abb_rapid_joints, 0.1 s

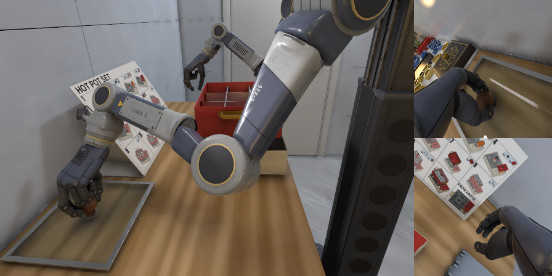R joints 64 31 -39 104 41 -94 -23, 464 -348 142, 0 0 -100, 96 26 0, 14, tips 15 32 125, 24 61 126, 6 61 125, -10 40 66, -22 39 60. L joints 30 41 -56 75 -4 -98 85, 561 286 42, 0 0 -100, -40 -92 0, 31, tips 16 -23 125, 24 -68 125, 6 -70 126, -10 -40 64, -21 -39 59. Torso joints 599. Base. Camera 190 653 399, 21 -88 -43, -98 -21 -5
T_ROB_R: MoveAbsJ [63.7,31.4,-38.7,104.2,41.4,-93.8,-23.2], vmax, fine, tool0;
T_ROB_R: g_MoveTo 14.2;
T_ROB_R: Set_thumb [14.7,31.9,124.9];
T_ROB_R: Set_index [23.5,61.0,125.6];
T_ROB_R: Set_middle [5.8,61.3,125.4];
T_ROB_R: Set_ring [-10.1,40.2,65.9];
T_ROB_R: Set_little [-21.8,38.8,59.8];
T_ROB_L: MoveAbsJ [29.7,41.2,-55.6,74.6,-4.1,-97.6,85.0], vmax, fine, tool0;
T_ROB_L: g_MoveTo 31.1;
T_ROB_L: Set_thumb [16.2,-22.8,124.6];
T_ROB_L: Set_index [24.0,-68.2,125.4];
T_ROB_L: Set_middle [6.0,-69.5,125.8];
T_ROB_L: Set_ring [-9.6,-40.5,64.3];
T_ROB_L: Set_little [-21.2,-39.3,58.6];
Set_torso [599.3];
Set_base [0.0,0.0,0.0];

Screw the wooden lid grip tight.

T_ROB_R: MoveAbsJ [63.7,31.4,-38.7,104.1,41.4,-93.7,-23.3], vmax, fine, tool0;
T_ROB_R: g_MoveTo 14.6;
T_ROB_R: Set_thumb [14.7,31.4,124.9];
T_ROB_R: Set_index [23.5,61.9,125.6];
T_ROB_R: Set_little [-21.5,38.7,59.8];
T_ROB_L: MoveAbsJ [43.1,37.2,-63.2,84.2,0.9,-82.6,60.7], vmax, fine, tool0;
T_ROB_L: g_MoveTo 15.4;
T_ROB_L: Set_thumb [15.8,-39.8,120.5];
T_ROB_L: Set_index [22.7,-59.4,123.3];
T_ROB_L: Set_middle [5.6,-60.4,122.9];
T_ROB_L: Set_ring [-9.6,-40.4,61.6];
T_ROB_L: Set_little [-20.1,-39.3,56.2];
